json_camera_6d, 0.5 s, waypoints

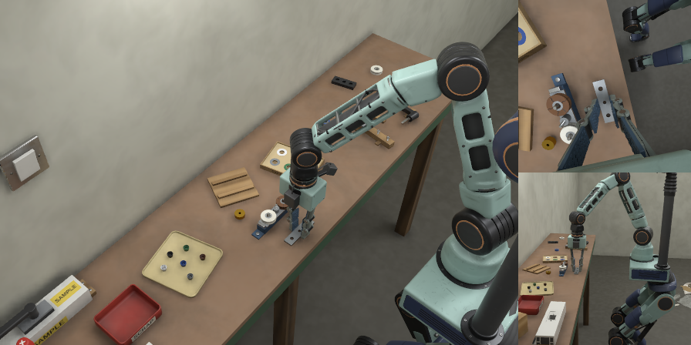R 102 137 1461, 1 68 74, 76 48 -45, 23. Base. Camera 1186, 0 -68 -73
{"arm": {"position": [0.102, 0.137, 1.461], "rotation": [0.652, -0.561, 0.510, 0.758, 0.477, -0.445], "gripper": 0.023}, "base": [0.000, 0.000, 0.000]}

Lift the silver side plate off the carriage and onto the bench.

{"arm": {"position": [0.102, 0.138, 1.462], "rotation": [0.653, -0.561, 0.510, 0.758, 0.477, -0.445], "gripper": 0.037}, "base": [0.000, 0.000, 0.000]}
